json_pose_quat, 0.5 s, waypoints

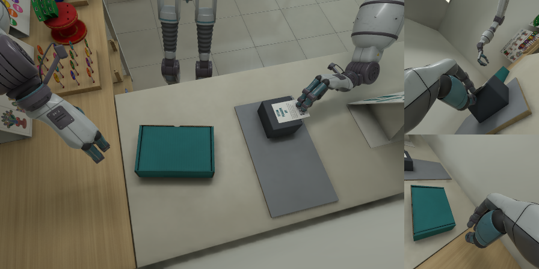R 760 -182 1047, -1 0 -100, 68 74 0, 13, tips 22 41 153, 30 75 155, 6 75 155. L 528 445 910, 57 -60 -57, -17 59 -79, 0, tips 21 -50 152, 29 -73 154, 6 -69 154. Base. Camera 977 75 1633, -40 2 -92, -4 100 4
{"right": {"position": [0.760, -0.182, 1.047], "rotation": [0.005, -0.364, -0.932, 0.000], "gripper": 0.013, "thumb": [0.022, 0.041, 0.153], "index": [0.030, 0.075, 0.155], "middle": [0.006, 0.075, 0.155]}, "left": {"position": [0.528, 0.445, 0.910], "rotation": [0.232, -0.206, 0.861, -0.403], "gripper": 0.000, "thumb": [0.021, -0.050, 0.152], "index": [0.029, -0.073, 0.154], "middle": [0.006, -0.069, 0.154]}, "base": [0.000, 0.000, 0.000]}

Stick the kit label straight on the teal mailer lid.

{"right": {"middle": [0.006, 0.075, 0.154]}, "left": {"position": [0.528, 0.446, 0.919], "rotation": [0.231, -0.206, 0.862, -0.401], "thumb": [0.022, -0.055, 0.150], "index": [0.030, -0.068, 0.152], "middle": [0.006, -0.064, 0.152]}}
